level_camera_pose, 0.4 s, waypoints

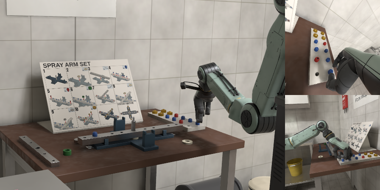R 255 459 1790, 0 100 0, 8 0 100, 12, tips 22 34 129, 23 79 130, 8 52 89, -14 48 79. Base. Camera 487, 1 19 98, 100 -3 0
R564615698500600500508500600012t500500500i500500500m500500500r500500500 B500500500

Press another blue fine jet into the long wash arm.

R564618698500600500508500600011t500501500
